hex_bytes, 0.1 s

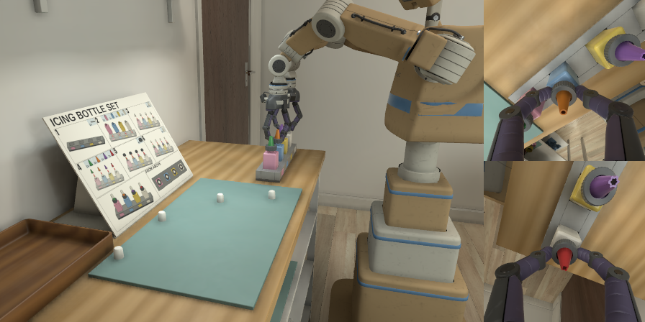R 164 317 1404, 0 100 0, -100 0 -10, 28, tips 0 -22 146, 0 22 146. L 116 317 1238, 0 100 0, 79 1 61, 27, tips 0 22 146, 0 -22 146. Base. Camera 425, 0 30 95, 100 0 0

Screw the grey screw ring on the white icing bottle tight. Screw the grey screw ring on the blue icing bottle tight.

800800800800800800E5D800800800800800800800800800800800800E69800800800800800800800800800
